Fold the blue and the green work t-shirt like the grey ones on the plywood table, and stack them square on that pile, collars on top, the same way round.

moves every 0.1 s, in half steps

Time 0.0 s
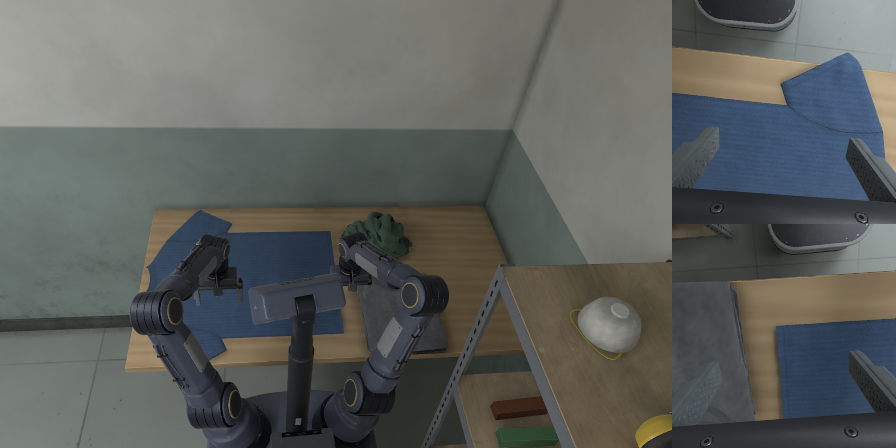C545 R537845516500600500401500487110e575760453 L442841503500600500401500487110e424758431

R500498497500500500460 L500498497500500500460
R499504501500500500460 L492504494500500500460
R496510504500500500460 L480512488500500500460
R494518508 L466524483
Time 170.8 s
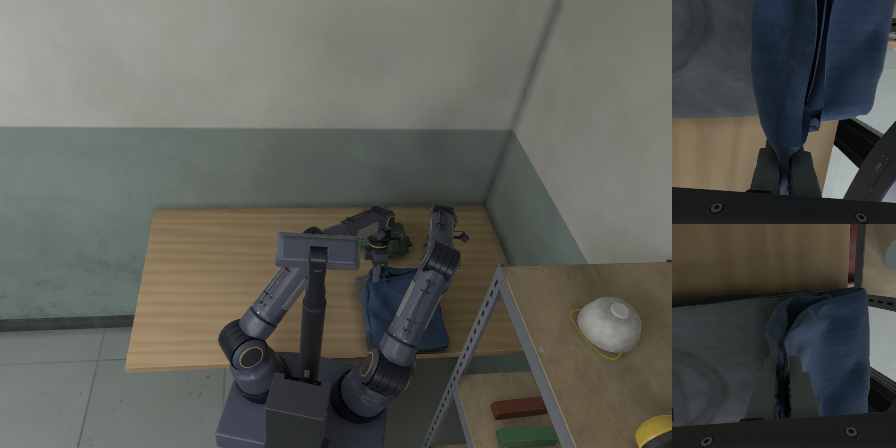C545 R613860555503596472512472405008e594777497 L563860549503596473512473405006e509782508

R497532534496500499500 L495532535
R495534532 L494534534496500499500
R495536532496498499500 L495536532496500499500
R494536531496498499500 L494538531496500499500
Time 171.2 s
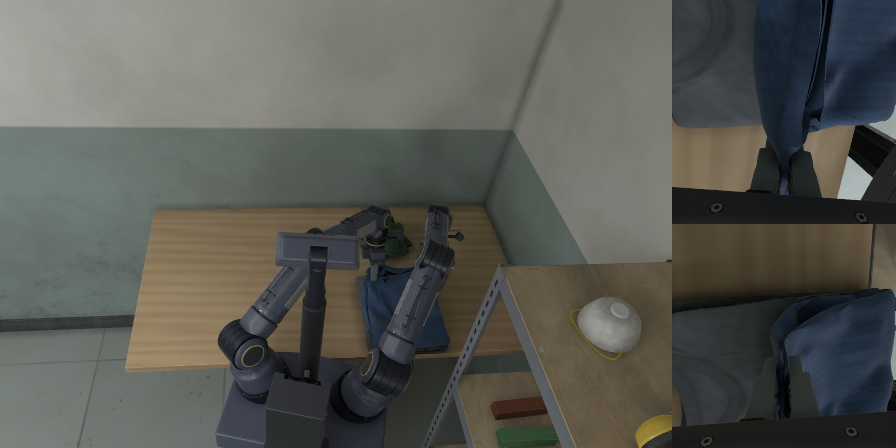C545 R612868562504595469512469406008e593785506 L563868556504595470512469406006e511790515

R495538530496500499500 L494538531496500499500
R494538528496500499500 L493538530496498499500
R493538527494500500500 L494538525496498499500
R494540525494500500500 L494540525494500500500
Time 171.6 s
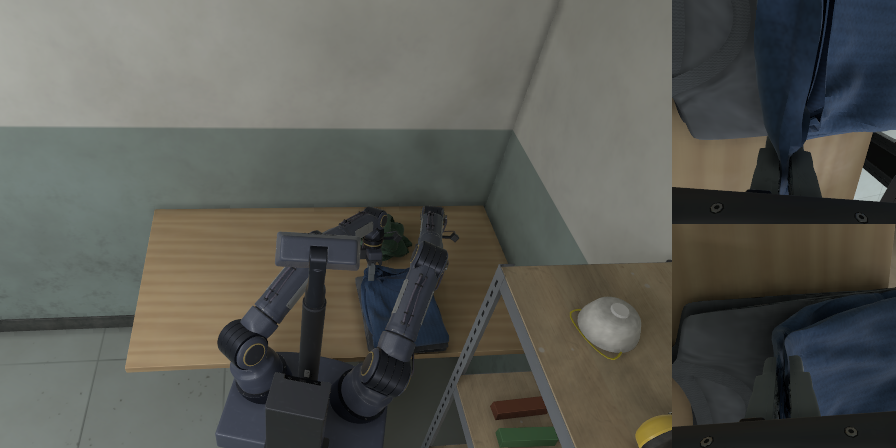C545 R611876569504594466512466407008e592796515 L562876562505594466512466407006e512799521

R495540524496500499500 L494542525494500500500
R495538521496500499500 L494538523496500499500
R495534518496500499500 L495532518496500499500
R496528513494500500500 L496526513496500499500
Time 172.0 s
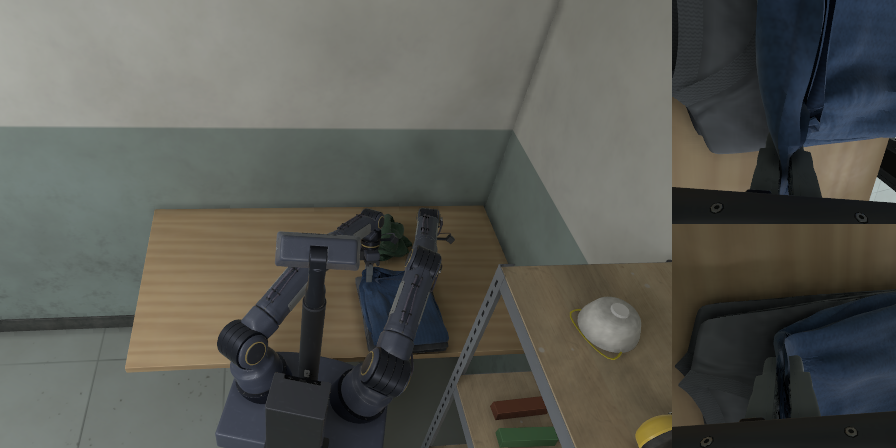C545 R611885574505593463512463408008e591807521 L561884567505593463512462408006e513810527

R496520510 L494522508496500499500
R497508503499498499500 L497510503
hold
R497498497
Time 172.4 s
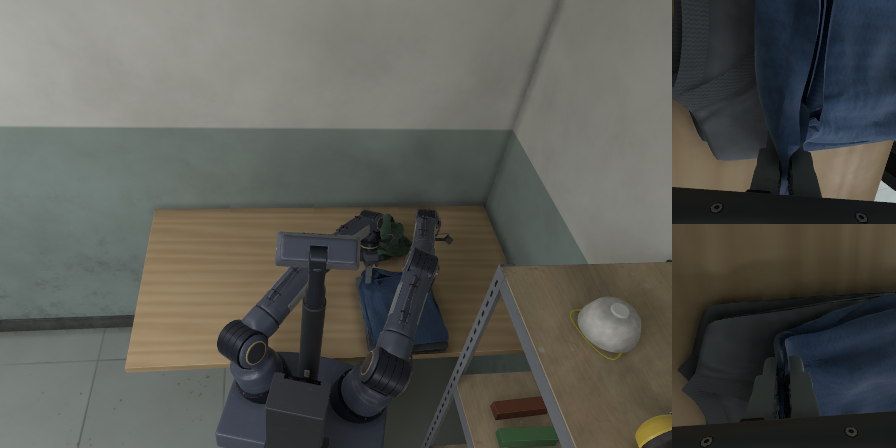C545 R611887575505592462512461409008e590812523 L561887568505592461512461409006e512815529

hold
hold
hold
R499498499
hold
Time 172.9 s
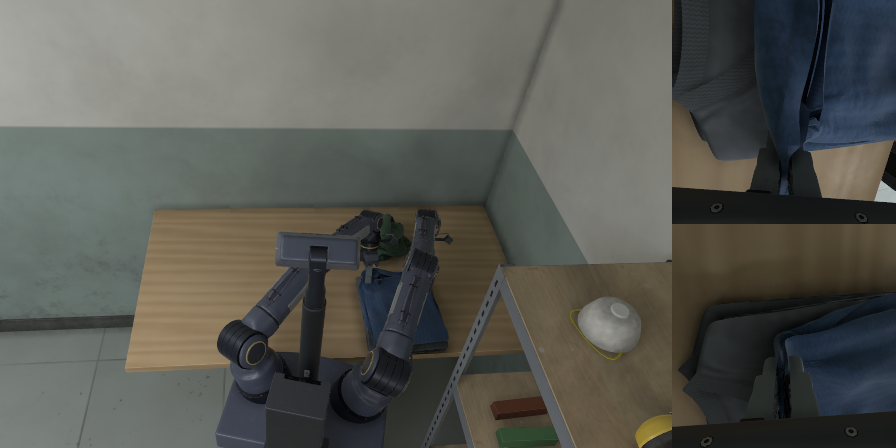C545 R611887575505592462512461409008e590812523 L561887568505592461512461409006e512815529

hold
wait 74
R499502504501502501500 L497504506501500501500
R497508511503502500500 L496510513504500501500
R496512513506500500500 L494514517507500502500
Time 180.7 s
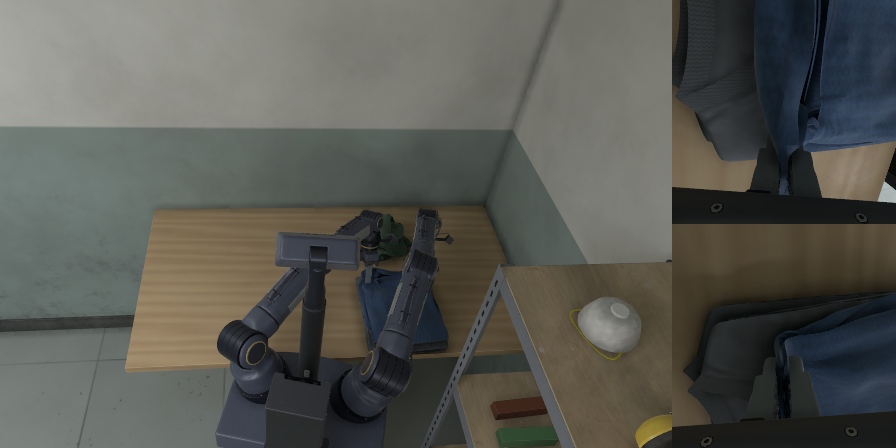C545 R611888576504593462511462408008e590815524 L561888570505593463512462408006e513817530

R494510511 L494510514
R497504506503500500500 L496506507503500500500
hold
R497500500
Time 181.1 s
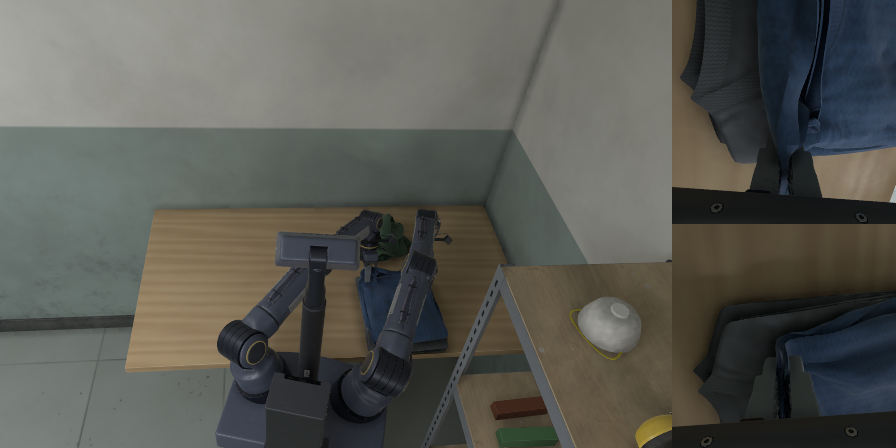C545 R610889578504593464512464407008e589817524 L561889572504593465512464407006e513819530

hold
hold
hold
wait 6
R499498499501500501527 L497500497501500501528
